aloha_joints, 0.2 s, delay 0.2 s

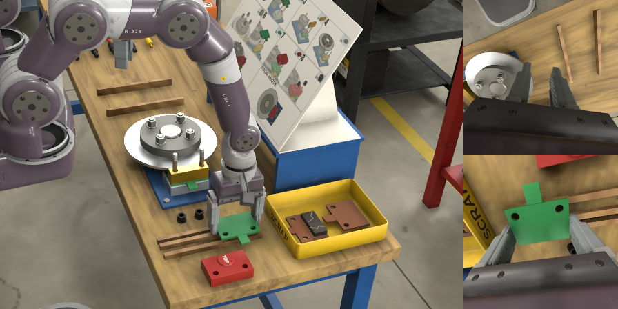R joints 11 33 48 80 0 19 -99, 425 -260 29, 0 0 -100, -100 4 0, 84. L joints -3 -1 37 117 0 27 -30, 332 175 190, 0 0 -100, 54 84 0, 31. Torso joints 751. Base. Camera -112 -1325 1070, 35 72 -59, 91 -40 6
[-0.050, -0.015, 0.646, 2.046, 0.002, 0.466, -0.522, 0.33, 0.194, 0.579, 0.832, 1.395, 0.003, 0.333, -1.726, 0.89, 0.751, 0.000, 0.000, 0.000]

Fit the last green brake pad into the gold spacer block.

[-0.049, -0.015, 0.646, 2.047, 0.002, 0.466, -0.523, 0.34, 0.194, 0.561, 0.829, 1.407, 0.002, 0.344, -1.725, 0.78, 0.751, 0.000, 0.000, 0.000]
